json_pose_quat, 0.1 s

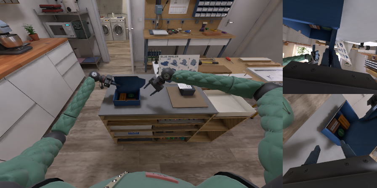R 701 -75 902, 8 58 -81, 56 64 52, 66. L 803 175 892, -1 -91 -42, 100 -3 4, 8. Base. Camera 144 -3 1429, 70 -2 -71, -3 -100 0
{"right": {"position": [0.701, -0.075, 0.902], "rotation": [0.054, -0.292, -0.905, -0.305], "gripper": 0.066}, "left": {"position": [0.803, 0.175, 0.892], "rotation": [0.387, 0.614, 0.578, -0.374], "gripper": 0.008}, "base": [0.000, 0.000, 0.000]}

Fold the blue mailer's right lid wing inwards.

{"right": {"position": [0.727, -0.097, 0.906], "rotation": [0.128, -0.373, -0.845, -0.361]}, "left": {"position": [0.803, 0.174, 0.892], "gripper": 0.000}}
